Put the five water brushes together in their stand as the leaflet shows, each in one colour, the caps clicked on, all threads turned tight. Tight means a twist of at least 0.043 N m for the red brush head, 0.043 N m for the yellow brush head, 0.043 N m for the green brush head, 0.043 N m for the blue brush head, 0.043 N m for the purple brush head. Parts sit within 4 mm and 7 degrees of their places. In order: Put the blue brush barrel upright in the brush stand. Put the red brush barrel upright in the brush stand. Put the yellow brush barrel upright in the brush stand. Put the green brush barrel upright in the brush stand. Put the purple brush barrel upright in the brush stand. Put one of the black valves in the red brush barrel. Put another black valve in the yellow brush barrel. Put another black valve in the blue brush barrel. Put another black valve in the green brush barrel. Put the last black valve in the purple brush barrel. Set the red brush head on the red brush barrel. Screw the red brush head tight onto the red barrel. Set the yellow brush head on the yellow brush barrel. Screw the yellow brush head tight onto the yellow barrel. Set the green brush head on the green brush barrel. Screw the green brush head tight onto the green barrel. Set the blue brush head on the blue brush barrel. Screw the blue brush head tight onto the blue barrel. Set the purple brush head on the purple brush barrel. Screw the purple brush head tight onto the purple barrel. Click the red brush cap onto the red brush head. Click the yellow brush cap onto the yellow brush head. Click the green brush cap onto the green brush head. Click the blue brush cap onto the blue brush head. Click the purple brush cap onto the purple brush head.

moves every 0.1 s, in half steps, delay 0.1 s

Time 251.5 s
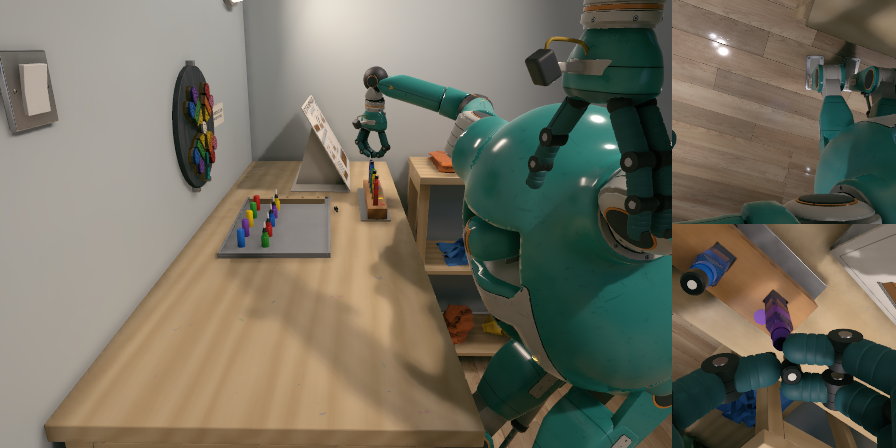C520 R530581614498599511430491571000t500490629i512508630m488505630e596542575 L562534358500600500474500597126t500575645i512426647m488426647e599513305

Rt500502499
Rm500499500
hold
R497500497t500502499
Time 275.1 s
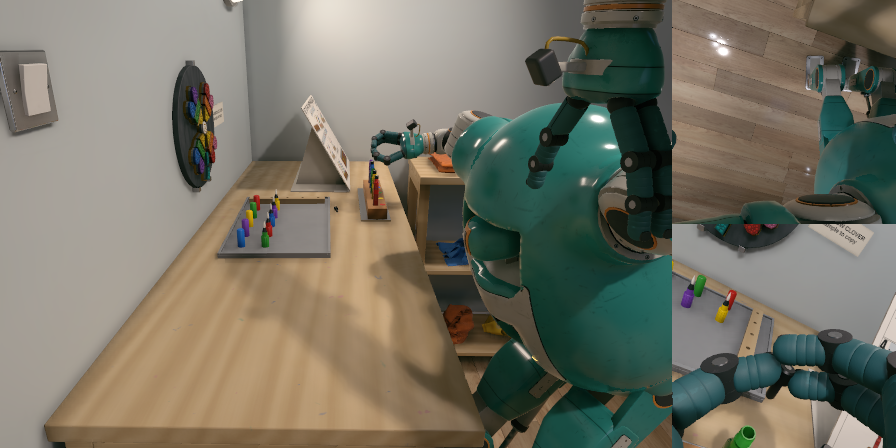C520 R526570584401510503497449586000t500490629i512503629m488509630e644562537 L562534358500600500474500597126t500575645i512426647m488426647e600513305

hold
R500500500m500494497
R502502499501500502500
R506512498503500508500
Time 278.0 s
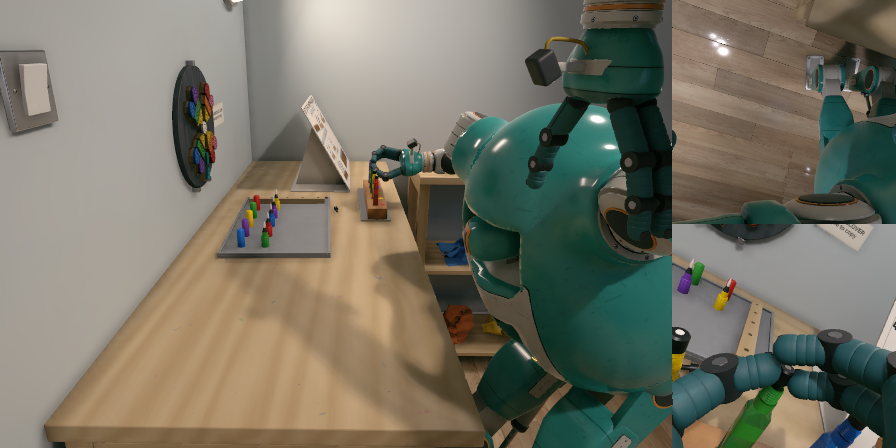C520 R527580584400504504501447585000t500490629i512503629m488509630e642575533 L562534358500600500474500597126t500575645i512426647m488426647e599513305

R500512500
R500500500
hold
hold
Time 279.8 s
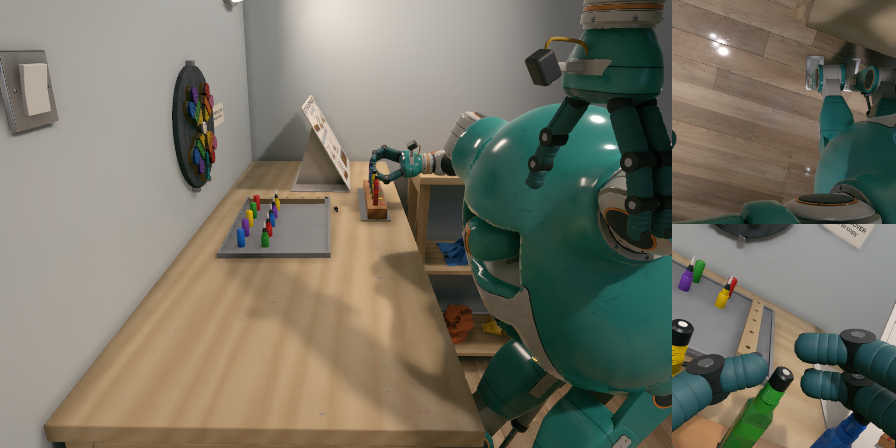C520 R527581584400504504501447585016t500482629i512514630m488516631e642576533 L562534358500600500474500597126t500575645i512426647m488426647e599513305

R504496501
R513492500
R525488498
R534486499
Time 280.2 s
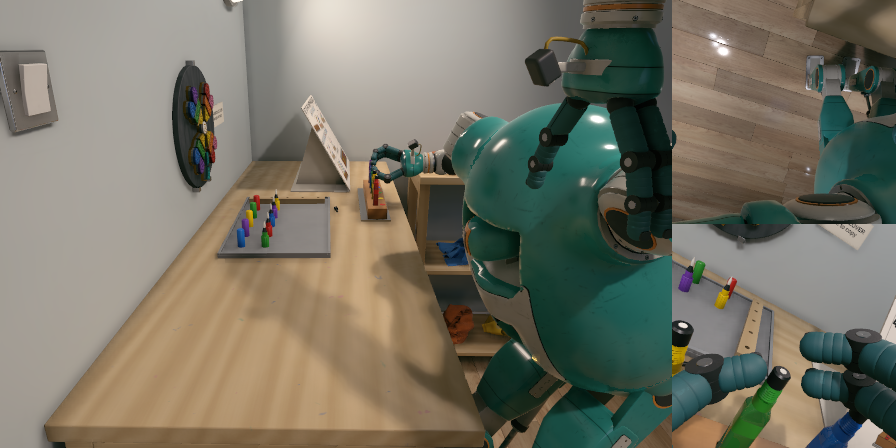C520 R528580585400504504501447585017t500482630i512516630m488517631e642575533 L562534358500600500474500597126t500575645i512426647m488426647e599513305

R540488501
R547494500
R544498499
R534500499
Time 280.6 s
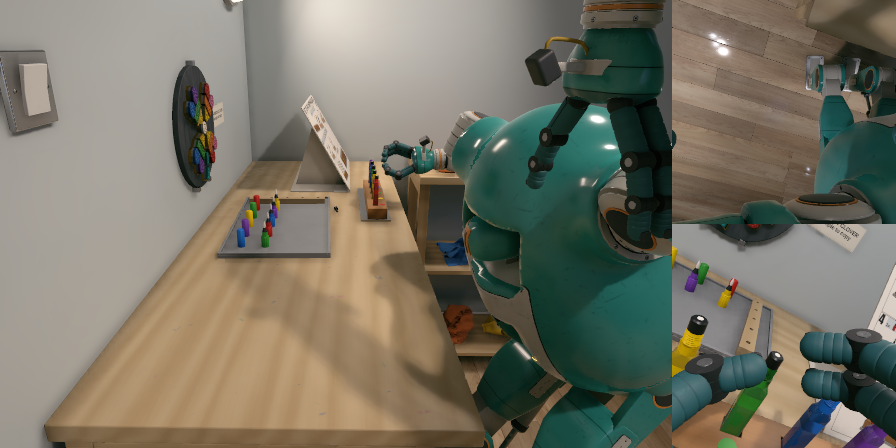C520 R536578584400504504501447585017t500482630i512516630m488517631e646572527 L562534358500600500474500597126t500575645i512426647m488426647e599513305

R521500499
hold
hold
hold
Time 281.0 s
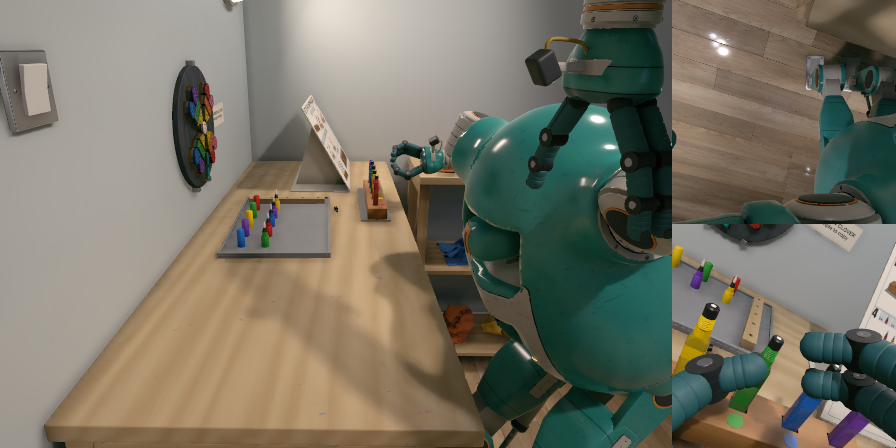C520 R541578584400504504501447585017t500482630i512516630m488517631e647572524 L562534358500600500474500597126t500575645i512426647m488426647e599513305

Rt500497503i500503503m500503503
Rt500485512i500516512m500516512
Rt500466518i500537518m500537518
Rt500455513i500547512m500546512
Rt500460504i500539503m500539503
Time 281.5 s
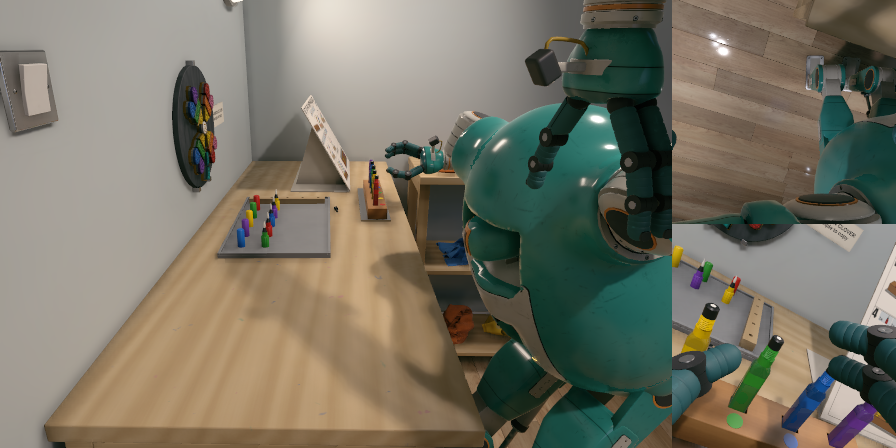C520 R541578584400504504501447585068t500458646i512543647m488543647e647572524 L562534358500600500474500597126t500575645i512426647m488426647e599513305

Ri500522498
Rt500489497i500510498m500510498
hold
Rt500499499i500500499m500501499
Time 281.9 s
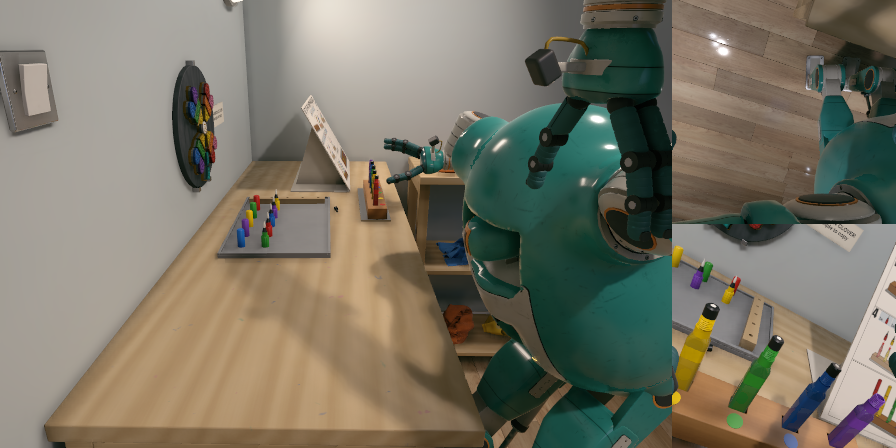C520 R541578584400504504501447585126t500426646i512573647m488573647e647572524 L562534358500600500474500597126t500575645i512426647m488426647e599513305

R496500495499494496500t500508500i500490500m500491500
R486500486497486492500t500512500i500488500m500488500e497482522
R481492475497474484500t500511500i500488500m500489500e495462540
R479482465496462478500t500508499i500489499m500490499
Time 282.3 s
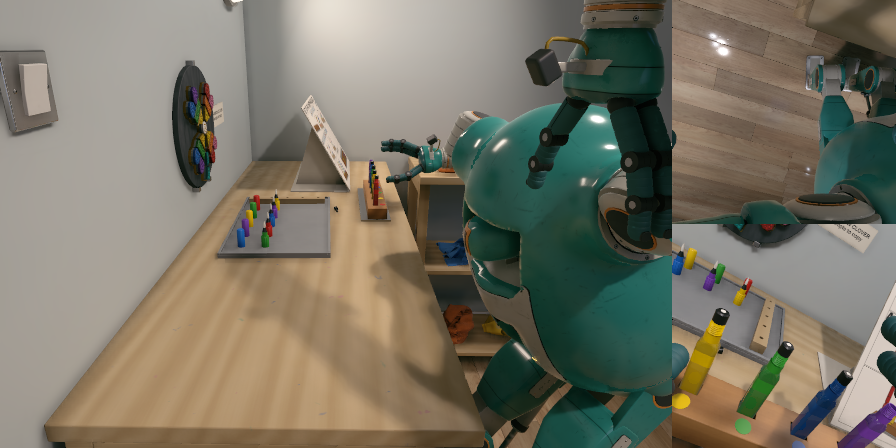C520 R539578582400508497493448585111t500435646i512563647m488563647e647570526 L562534358500600500474500597126t500575645i512426647m488426647e599513305

R480472461498456475500t500506500i500489500m500490500
R480468461499454473500t500505500i500488500m500489500
R480468462503450471500t500506500i500489500m500488500
R480468467508450474500t500507500i500495500m500490500
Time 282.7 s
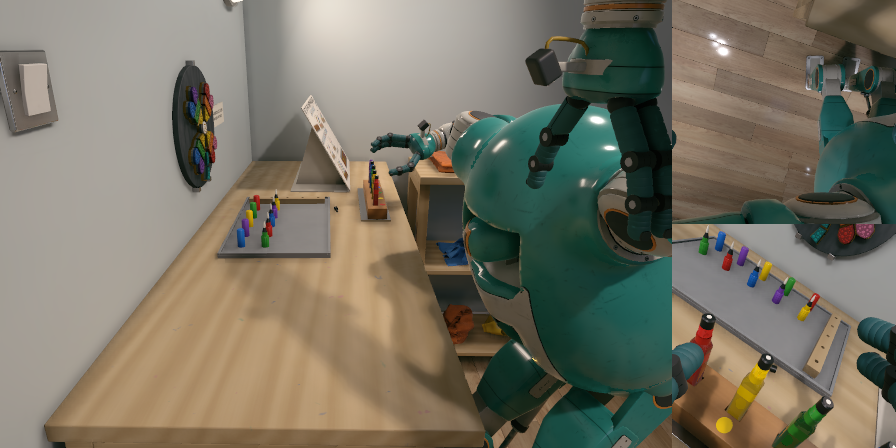C520 R535572573410526465456454577090t500443646i512549647m488551647e643554540 L562534358500600500474500597126t500575645i512426647m488426647e599514305

R477470472513450476500t500508500i500496500m500496500e442438569
R474470475515450478500t500509500m500498500
R468474482516450479500t500499500i500497500m500498500
R464480487519450481500t500501500i500495500m500494500e411466565
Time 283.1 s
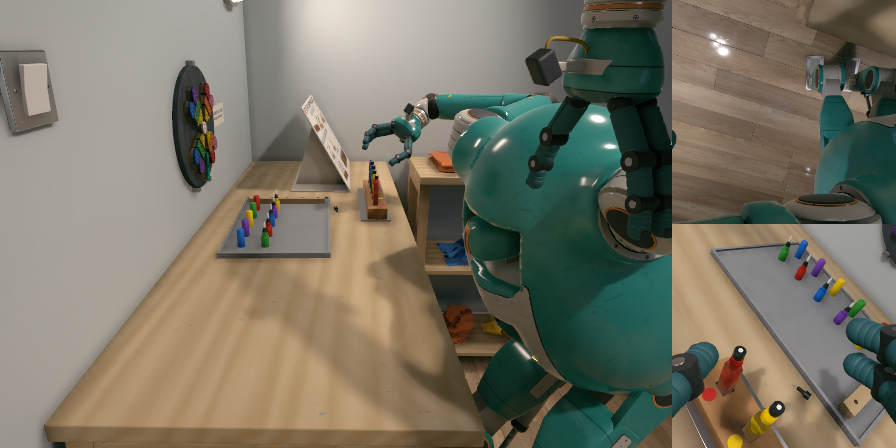C520 R531566566435545439424459550074t500453646i512544646m488544647e631539555 L562534358500600500475500597126t500575645i512426647m488426647e599513305

R459488493521450482500t500503500i500499500m500499500e407490560
R456494496523452486500t500505499i500501500e401506556
R456500501524450489500i500499500m500499500e398498547
R458506502525450493500t500502500i500501500m500501500e398486536
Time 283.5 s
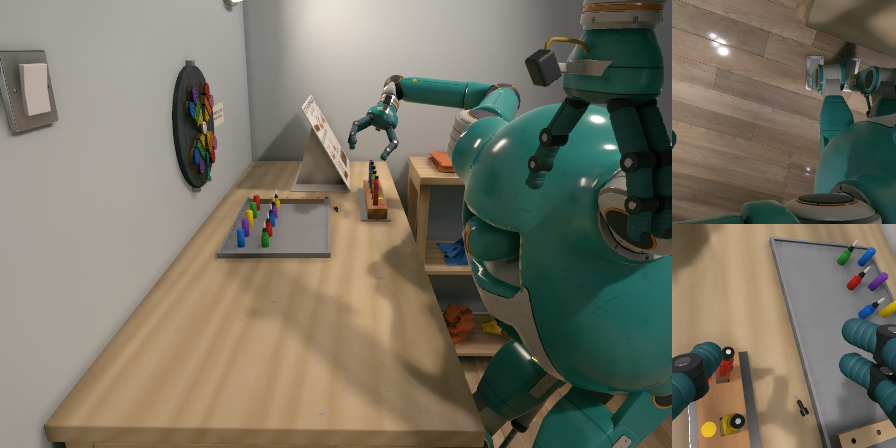C520 R523564564466562429408464512070t500455646i512542646m488542647e610535569 L562534358500600500474500597126t500575645i512426647m488426647e599513305

R460514501526450495500e405482525
R464520500527450499500
R465522497528450501500m500501500
R469526496527452503500
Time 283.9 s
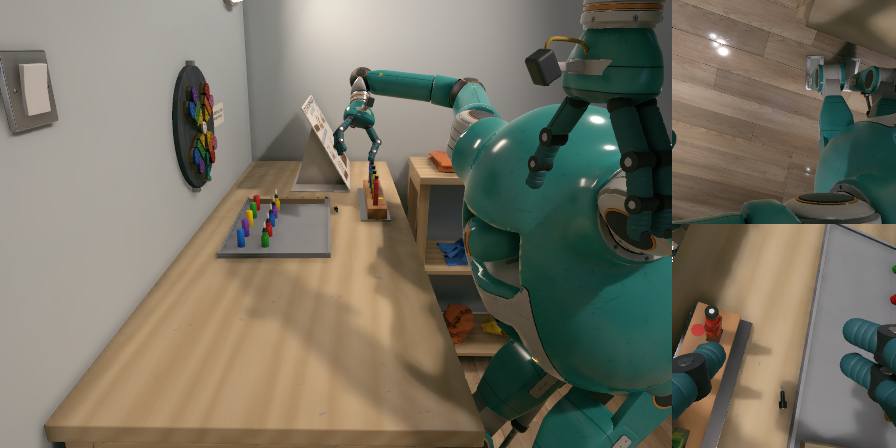C520 R515568565494576436410468470069t500456646i512542646m488542647e589532575 L562534358500600500474500597126t500575645i512426647m488426647e599513305

R470530494526452508500e441514508
R474532492525450510500e451522507
R476532492524450513500
R478534491522450514500
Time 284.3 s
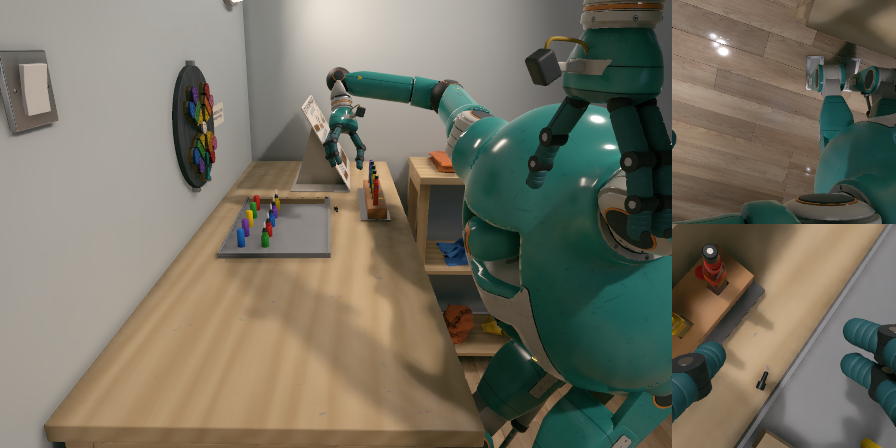C520 R509575564510587453430473434069t500456646i512542646m488542647e577533577 L562534358500600500475500597126t500575645i512426647m488426647e599513305

R479536488521450516500
R481540488519450519500
R483542487516450522500
R483544489514450523500
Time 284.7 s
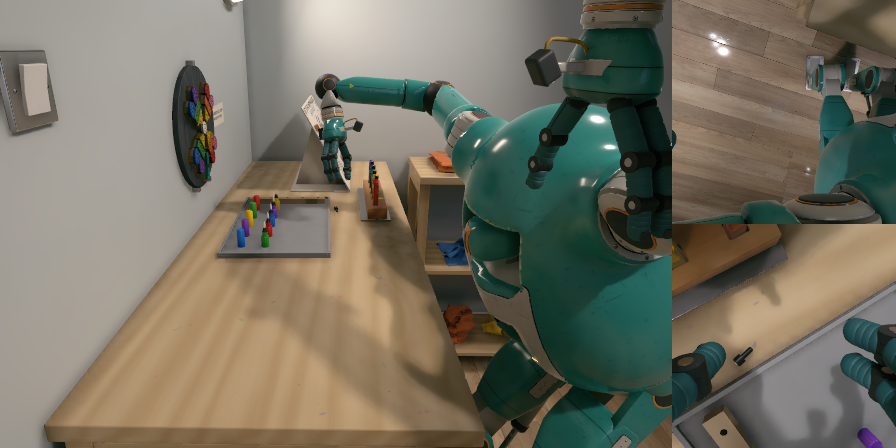C520 R505583562513595471462478410069t500456646i512542646m488542647e571534577 L562534358500600500474500597126t500575645i512426647m488426647e599513305

R485546488512452523500
R487548488510454522500
R491546493507462519500
R496536495505474513500
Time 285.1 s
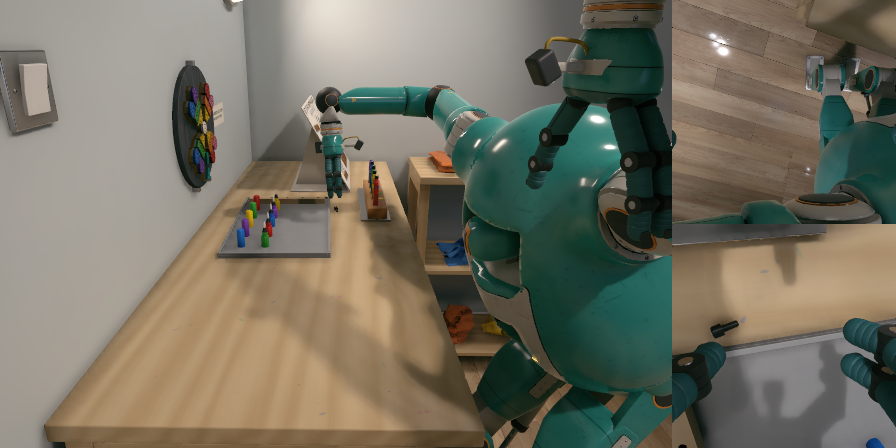C520 R501593560505598484500484401069t500456646i512542646m488542647e572537577 L562534358500600500474500597126t500575645i512426647m488426647e599513305

R499522498503486508500
hold
R500502500
hold
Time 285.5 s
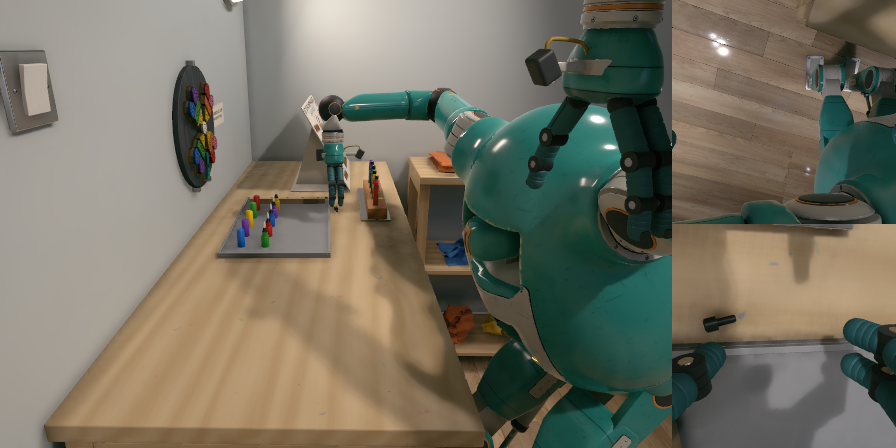C520 R501597559502599486510486402069t500456646i512542646m488542647e574539578 L562534358500600500474500597126t500575645i512426647m488426647e599513305

Ri500499500m500499500
R500498500t500509500i500491500m500491500
R500496500t500512500i500488500m500488500
R500496500t500512500i500488500m500488500
Rt500512500i500488500m500488500
R500498500t500503499i500498499m500497499
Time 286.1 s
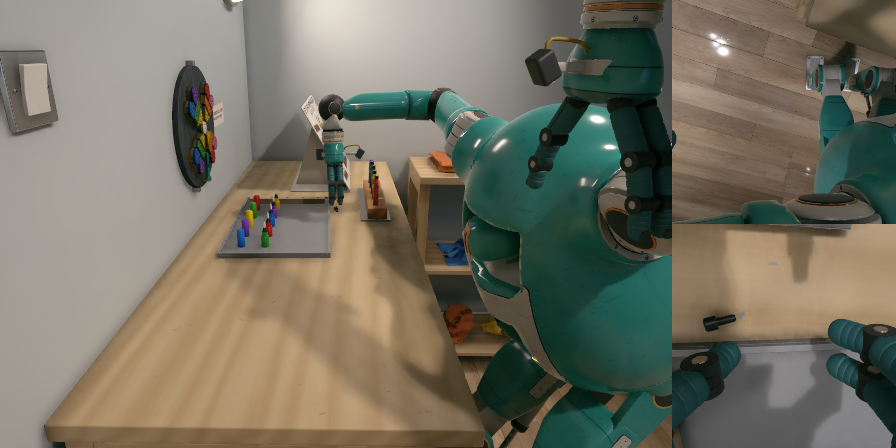C520 R501597559502599486509485402048t500467646i512532647m488532647e574539578 L562534358500600500474500597126t500575645i512426647m488426647e599513305

Rt500506498i500495499m500495499
Rt500501500i500499500m500499500
Rt500504500i500497500m500497500
Rt500499501i500501501m500500501
Rt500501500i500500501m500499500
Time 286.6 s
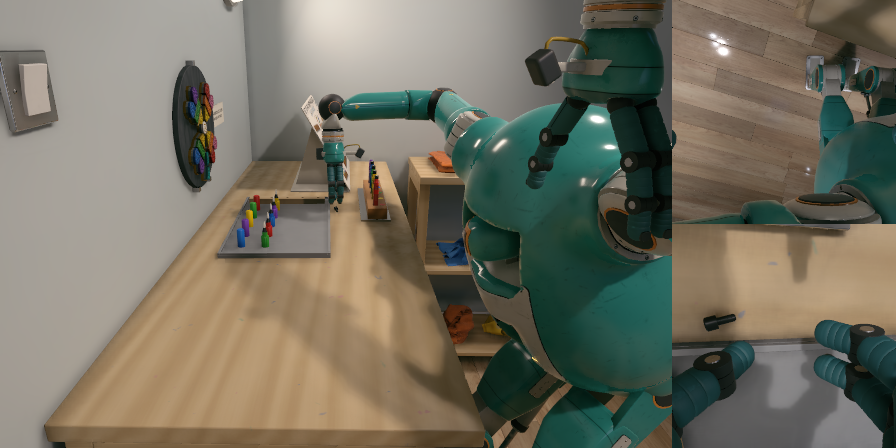C520 R501597559502599486509485402034t500475645i512525646m488525646e574539578 L562534358500600500474500597126t500575645i512426647m488426647e599513305

Rt500497501i500503501m500502501
Rt500490503i500513503m500514503
Rt500469504i500528503m500529503
Rt500461501i500540500m500540500
Rt500464497m500531498
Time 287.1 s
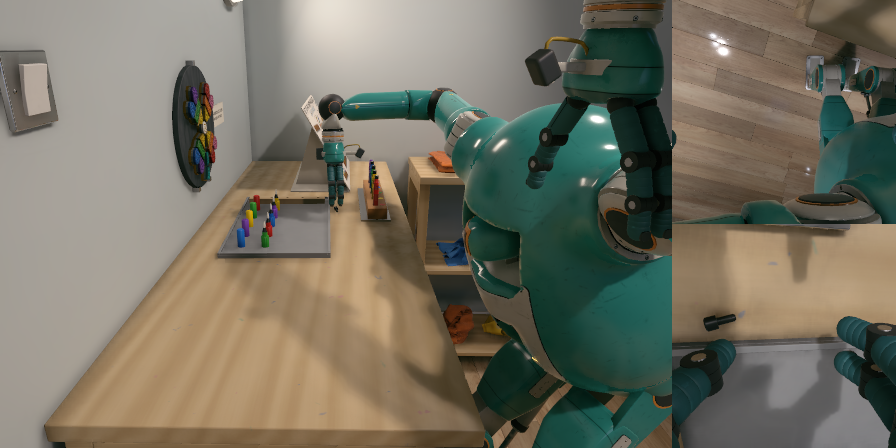C520 R501597559502599486509485402075t500454650i512546650m488545651e574539578 L562534358500600500474500597126t500575645i512426647m488426647e599513305

Rt500481497i500517497m500518497
Rt500491497i500510497m500510497
Rt500495498i500506498
hold
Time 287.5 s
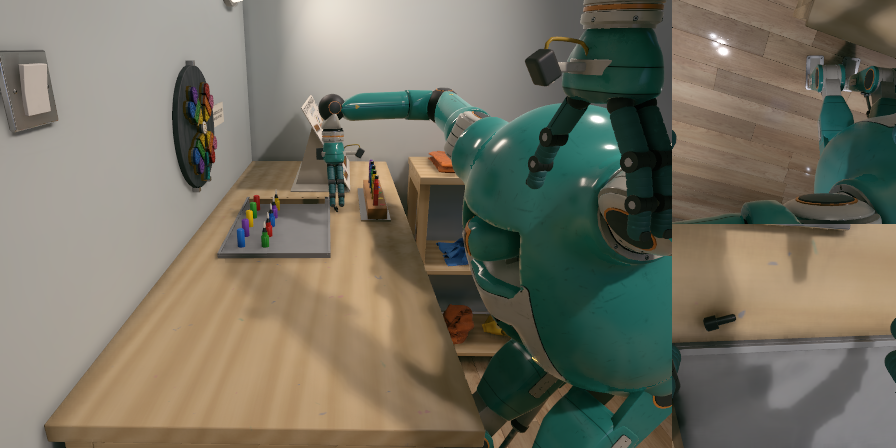C520 R501597559502599486509485402126t500427646i512572647m488571647e574539578 L562534358500600500474500597126t500575645i512426647m488426647e599513305

R499502503500494500500t500507500i500492500m500492500
R498502505503484501500t500513500i500488500m500488500
R498502507503478501500t500512500i500489500m500489500
R498504507502476499500t500509499i500490499m500490499
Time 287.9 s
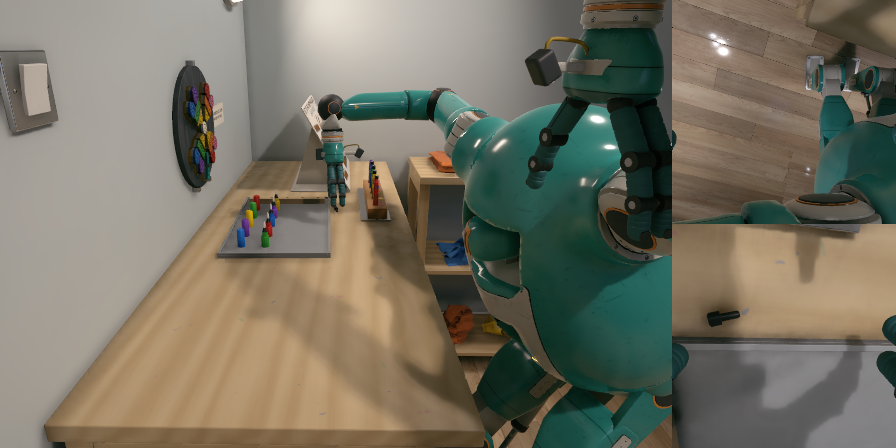C520 R501597560502599487517487402111t500435646i512563647m488563647e573539577 L562534358500600500474500597126t500575645i512426647m488426647e599513305

R498504507502476499500t500506500i500489500m500489500
R498502507503476501500t500505500i500489500m500489500
R498502507503476501500t500506500i500488500m500488500
R498502505503476501500t500507499i500489495m500489495
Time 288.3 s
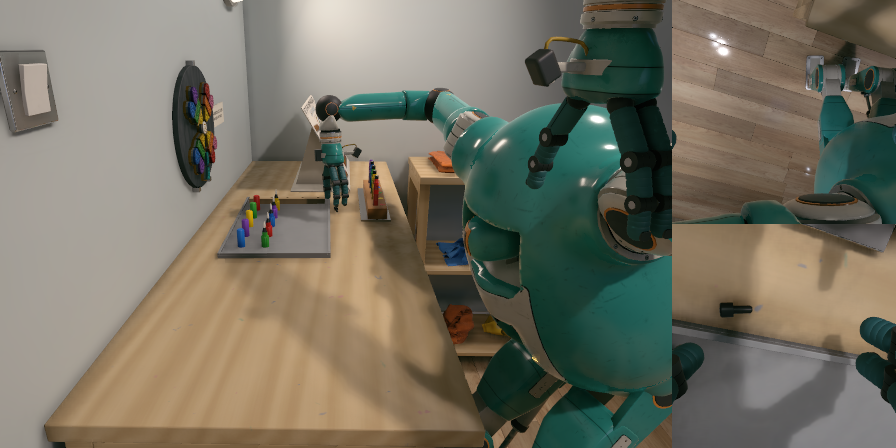C520 R500598562504599489534488407090t500443646i512550647m488550647e572539577 L562534358500600500474500597126t500575645i512426647m488426647e599513305

R496502506500474500500t500508500i500489491m500489491e491494499
R496502506500474500500t500508499i500487485m500487485
R498502505503476501500t500509496i500489488m500489488
R499502504503476501500t500509492i500489493m500490493
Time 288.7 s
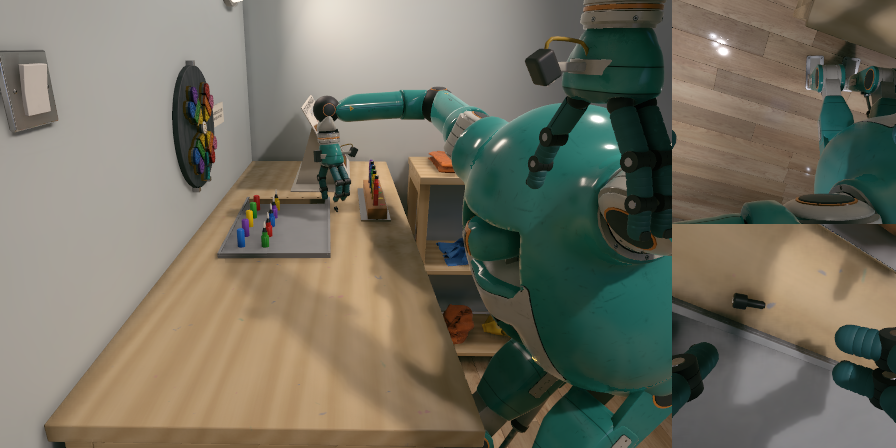C520 R500598563506599491551489415063t500453645i512533635m488533635e570538577 L562534358500600500475500597126t500575645i512426647m488426647e599513305

R499502504501476502500t500510489i500490498m500490498
R498502507501476502500t500512488i500495500m500495500
R498502507500476500500t500510492i500495500m500495500
R499502504500476500500t500507496i500495500m500495500
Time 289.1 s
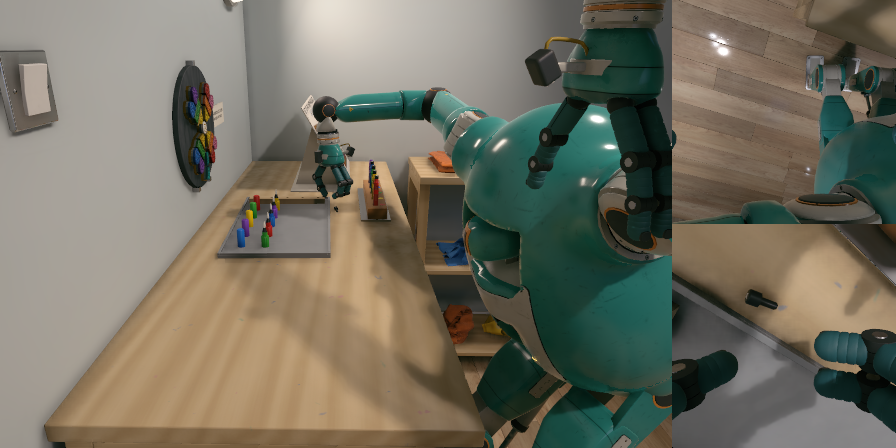C520 R499598564506600493566491425039t500468632i512524631m488524631e570538577 L562534358500600500474500597126t500575645i512426647m488426647e599513305

R499502503503476501500t500506499
R499502504503476501500t500505500
R498500505501476502500i500500499m500500499
R498500505501476502500t500504499i500499499m500499499
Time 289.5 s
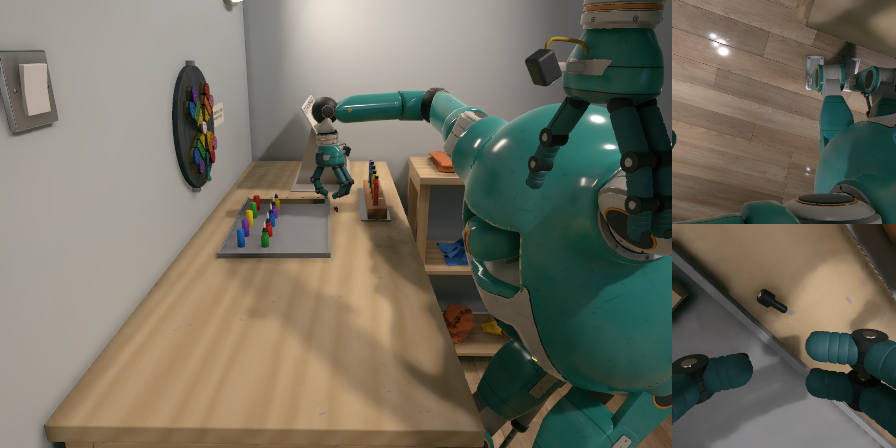C520 R499599565507600495578492438027t500475630i512519631m488519631e569539577 L562534358500600500474500597126t500575645i512426647m488426647e599513305

R499502504500476500500t500503500i500499500m500499500
R499502504500474500500t500501499i500499500m500499500
R498502505501476502500t500503499i500497500m500498500
R498502505501476502500t500501500i500499500m500499500
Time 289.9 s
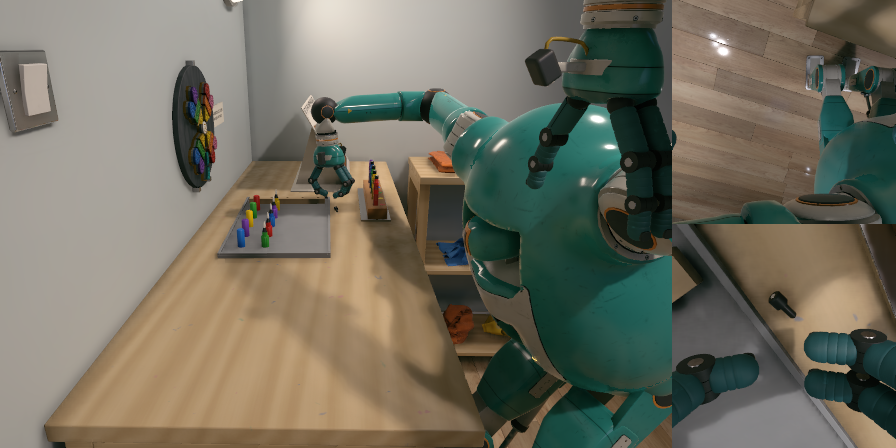C520 R499599566507600497589493454023t500478629i512518630m488518630e569539577 L562534358500600500474500597126t500575645i512426647m488426647e599513305

R499502504501476502500t500502501i500501501m500501501
R499502504501476502500e502494499
R499502504501476502500m500501500
R499500504500476500500i500501500
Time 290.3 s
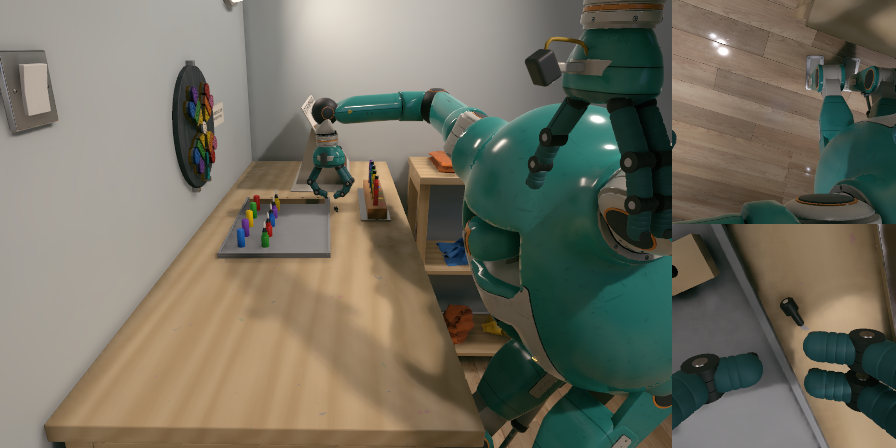C520 R499600567506600499595494471021t500480630i512518631m488518631e569539577 L562534358500600500474500597126t500575645i512426647m488426647e599513305

R498500505500476500500
R498502505501476502500
R498502505499476503500
R499502504499476503500
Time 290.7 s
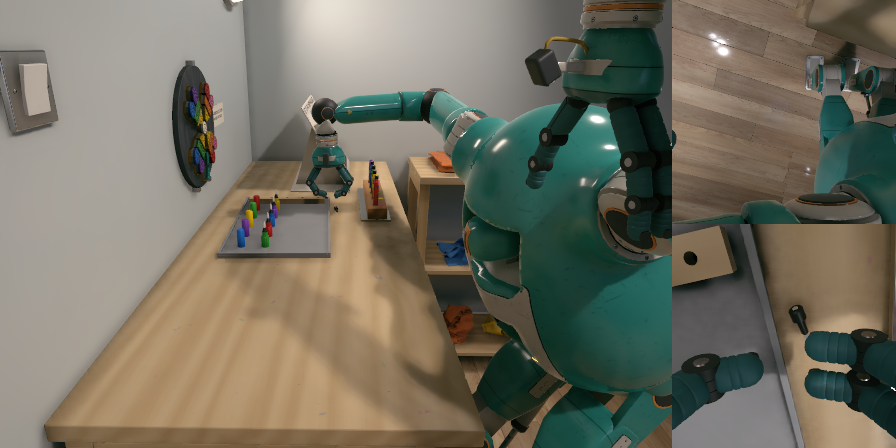C520 R498600568505600500599495489021t500480630i512519631m488519630e569539577 L562534358500600500474500597126t500575645i512426647m488426647e599513305

R499502504501476502500
R499502504501476502500
R498502505498474501500
R498504507498476501500
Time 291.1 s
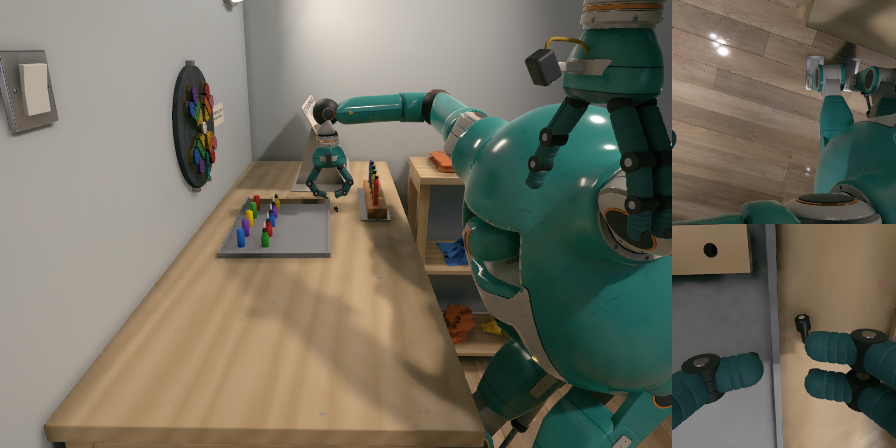C520 R498600570504600501600496507021t500480630i512519631m488519630e570540577 L562534358500600500474500597126t500575645i512426647m488426647e599513305

R498504507501476502500
R500504506501476502500
R499504504499476503500
R498504505499476503500
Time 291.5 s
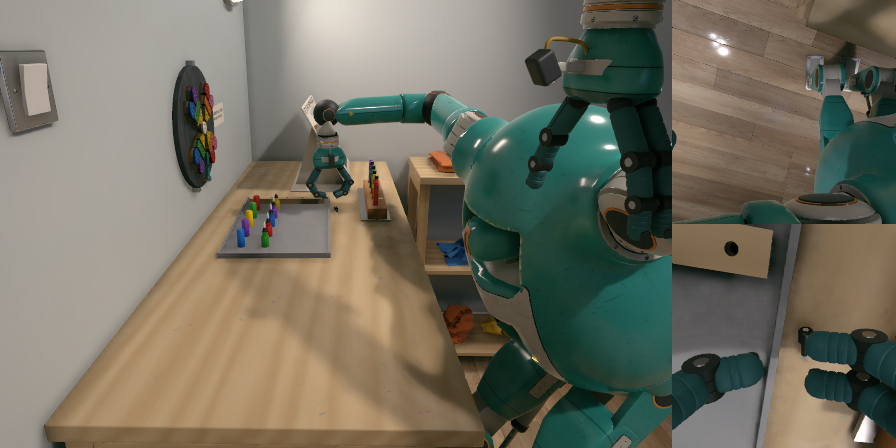C520 R498601571502600501597498525021t500480630i512519631m488519630e570540578 L562534358500600500474500597126t500575645i512426647m488426647e599513305

R498506505499476503500
R499508504499476503500
R501508502499480503500
R500510500500486500500
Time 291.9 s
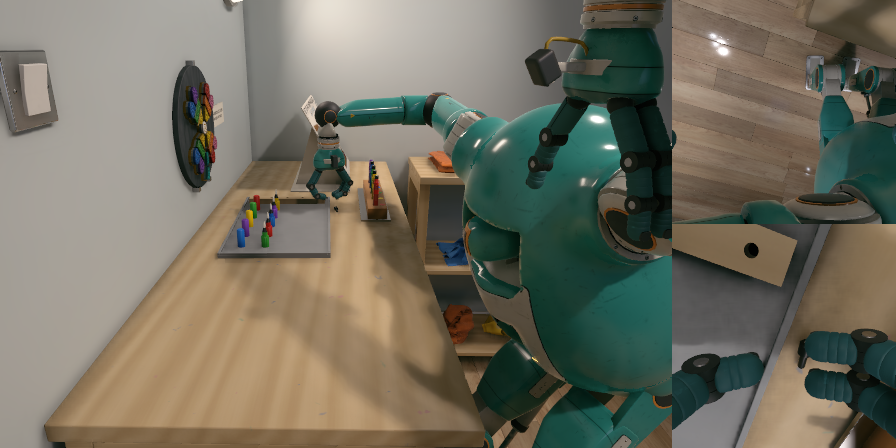C520 R497602572500600500591500542021t500480630i512519631m488519630e571542578 L562534358500600500474500597126t500575645i512426647m488426647e599513305

R500510500500492500500
hold
hold
hold
R500494500t500501499i500499499m500499500
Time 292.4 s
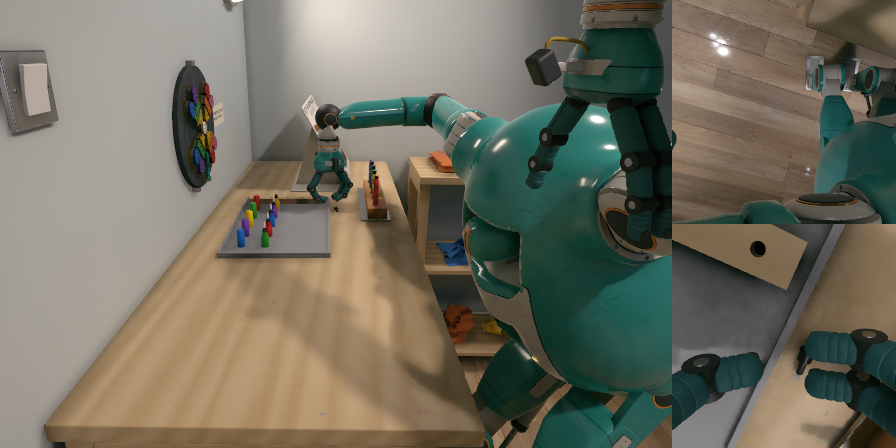C520 R497604572500600500588500547021t500480630i512519631m488519630e572542578 L562534358500600500474500597126t500575645i512426647m488426647e599513305

R500488500t500503498i500497499m500498499
R500484500t500501500i500499500m500499500
R500486500t500502499i500498499m500498499
R500492500t500504499i500497499m500497499
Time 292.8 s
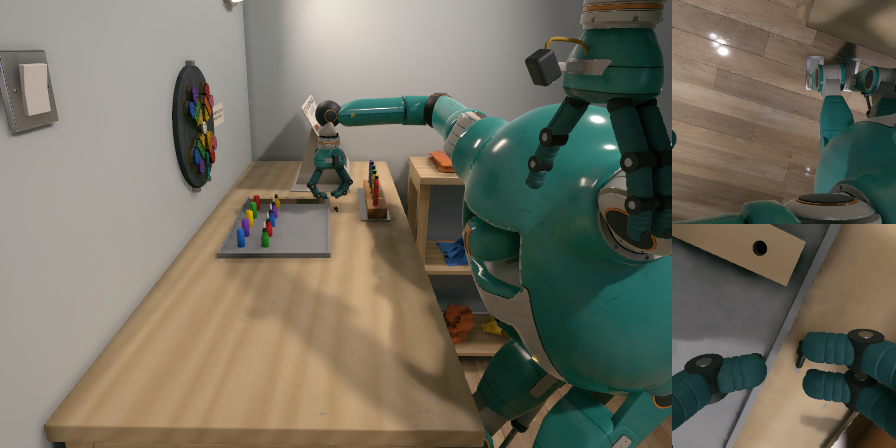C520 R497601572500600500588500547018t500482629i512517630m488517630e572542578 L562534358500600500474500597126t500575645i512426647m488426647e599513305

Rt500499501i500500501m500501501
Rt500500501i500499500m500499500
Rt500498501i500501501m500501501
Rt500499501
Rt500494507i500507507m500507507
Rt500476516i500524516m500524516
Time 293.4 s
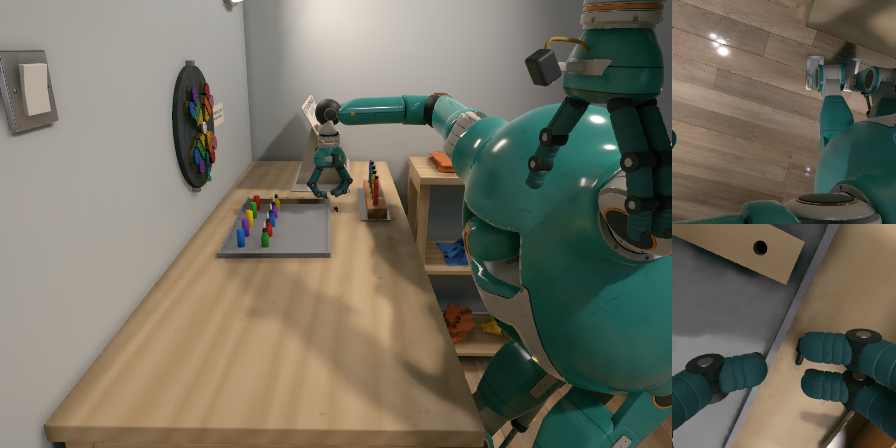C520 R497601572500600500589500547018t500482630i512517631m488517631e572542578 L562534358500600500474500597126t500575645i512426647m488426647e599513305

Rt500458516i500544516m500544516
Rt500456509i500548508m500548508
Rt500467500
hold
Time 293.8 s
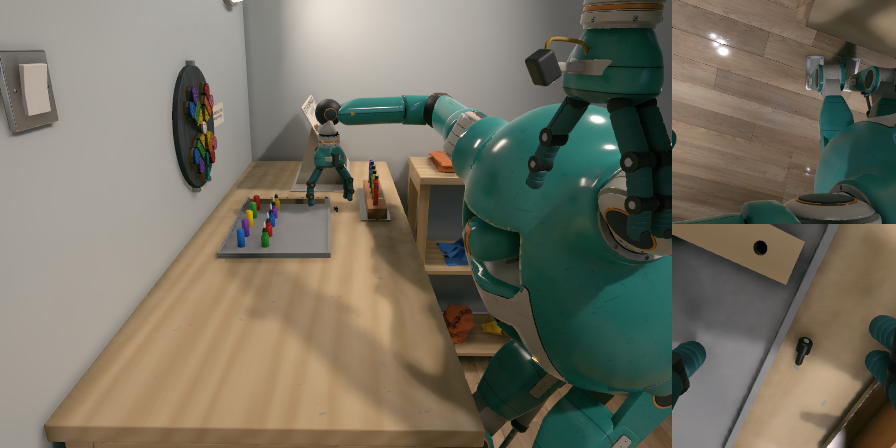C520 R497601572500600500588500547111t500437648i512565649m488565649e572542578 L562534358500600500474500597126t500575645i512426647m488426647e599513305

Ri500505499m500505499
Rt500497499i500502499
Rt500497500
R501498502t500504501i500496500m500496500
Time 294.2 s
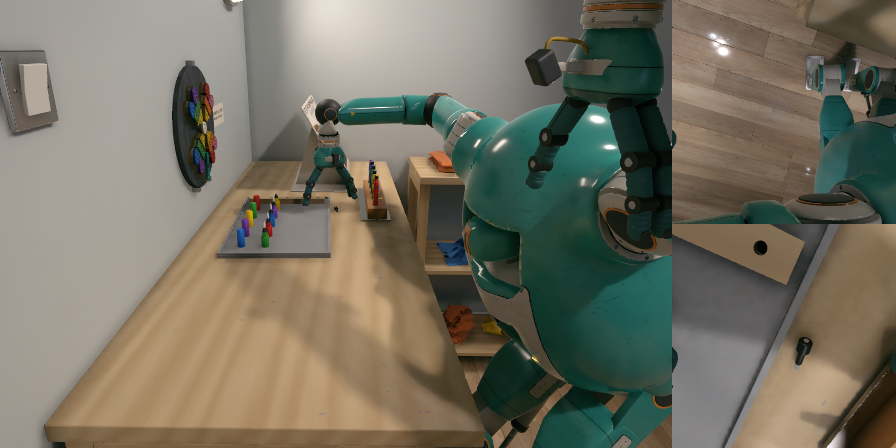C520 R497601572500600500588500547126t500426645i512574647m488574647e572542578 L562534358500600500474500597126t500575645i512426647m488426647e599513305

R501498504499496498500t500513500i500488500m500488500
R505496507501490497500t500511500
R505494509503484497500t500509499i500490499m500490499
R505494509503480497500t500506499i500490499m500490499
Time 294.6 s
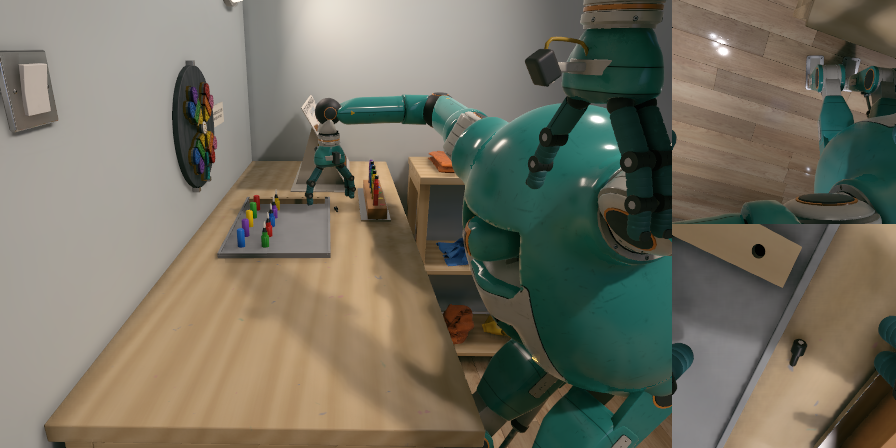C520 R498600573501600501586499551109t500437646i512562647m488562647e572542578 L562534358500600500474500597126t500575645i512426647m488426647e599513305

R505494509501480497500t500506500i500489500m500489500
R505496509501482497500t500506500i500488500m500488500
R505496509503482497500t500507500i500489500m500489500e497488499
R505496509503480497500t500508500i500495500m500495500
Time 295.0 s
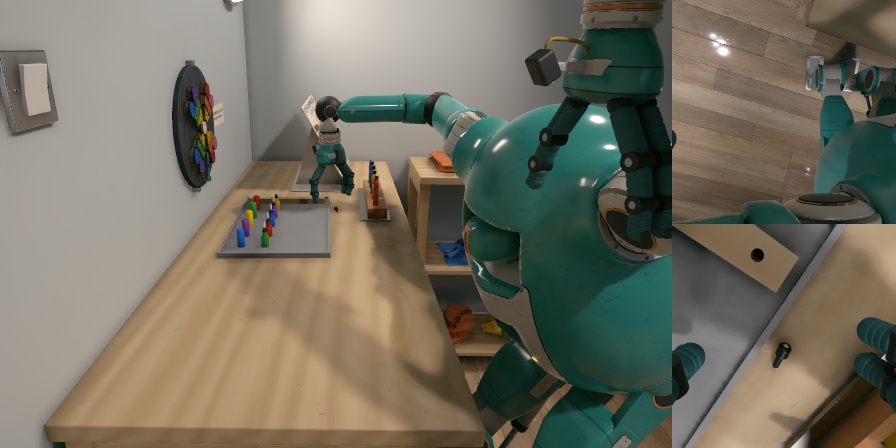C520 R499599575503600503578496563087t500444646i512548647m488549647e572541578 L562534358500600500474500597126t500575645i512426647m488426647e599513305

R505496509501480497500t500508500i500496500m500496500
R503496509501480497500t500508500
R503496508503480497500t500499500i500496500m500496500
R505496507503480497500t500499500i500499500m500499500
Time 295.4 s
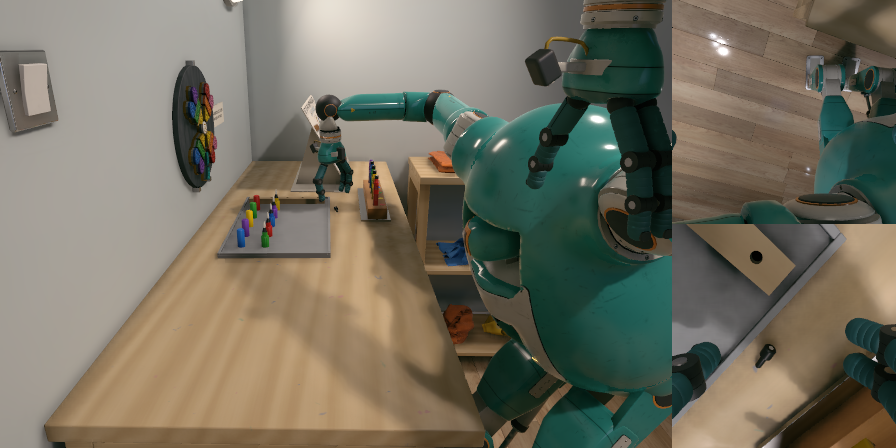C520 R500598577504600505567493574073t500454646i512543647m488544647e572540578 L562534358500600500474500597126t500575645i512426647m488426647e599513305

R505496507501482497500
R505496507502482499500t500504500i500498500m500497500
R505496507504480499500i500501500m500501500
R505496507503480497500i500499500m500498500
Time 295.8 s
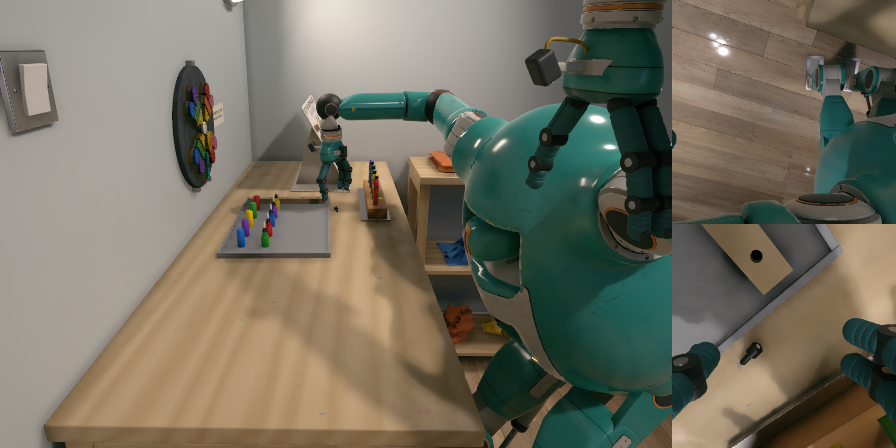C520 R501597578505600508556491582071t500454646i512542647m488542647e573540578 L562534358500600500474500597126t500575645i512426647m488426647e599513305

R505494507501480497500i500501500m500501500
R505492509502480499500m500501500
R505494509504482499500
R505494509504482499500
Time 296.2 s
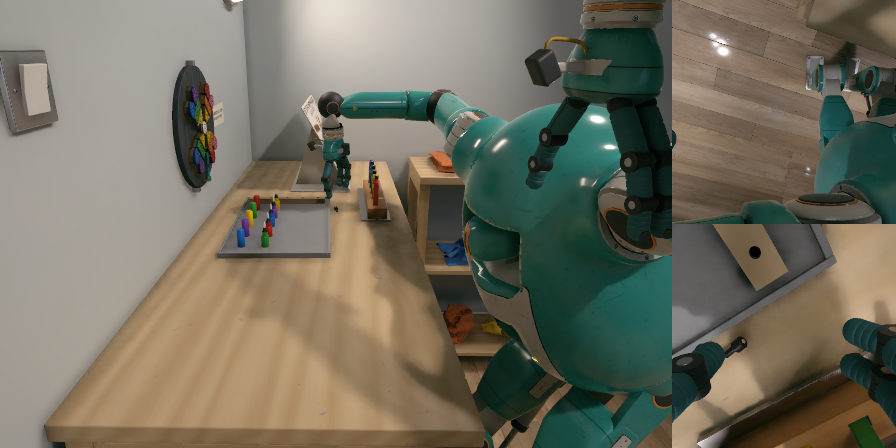C520 R502596580505599510543489590070t500455646i512542647m488542647e574540578 L562534358500600500474500597126t500575645i512426647m488426647e599513305

R505498507504480499500
R505502507504482499500
R501506504504488499500
R501508502
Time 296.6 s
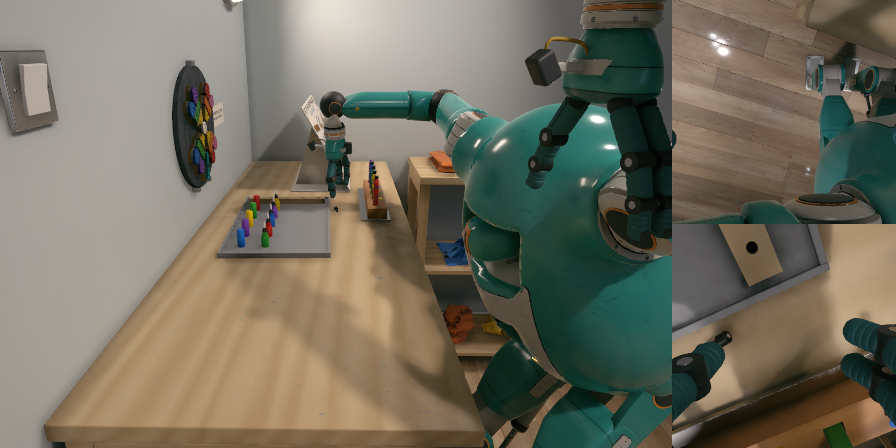C520 R503596582504599514531485594070t500455646i512542647m488542647e575540578 L562534358500600500474500597126t500575645i512426647m488426647e599513305

R500506500500498500500
hold
hold
R500502500
R501504496
